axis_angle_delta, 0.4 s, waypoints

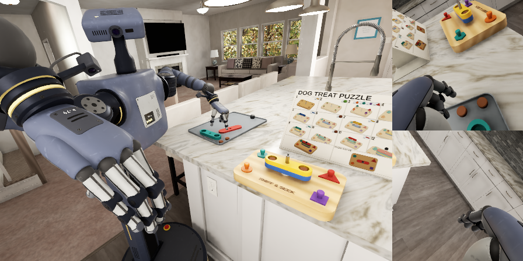R 366 -439 1233, 0 0 -100, 100 0 0, 96, tips 15 -12 123, 21 106 124, 4 106 125, -13 107 122, -28 104 102. L 292 366 997, -7 -17 -98, -92 39 0, 62, tips 15 5 124, 15 -99 125, 7 -43 74, -10 -40 66, -22 -39 59. Base. Camera 540 -584 1409, -35 85 -40, 94 34 -9

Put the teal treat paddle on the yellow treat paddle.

right position: 0.0 0.0 0.0
left position: -6.5 2.6 -1.9; rotation: -0.26 0.12 -0.96 5.9; gripper: 6.1; thumb: 0.0 0.0 0.0; index: 0.0 0.0 0.0; middle: 0.0 0.0 0.0; ring: 0.0 0.0 0.0; little: 0.0 0.0 -0.1
base: 0.0 0.0 0.0
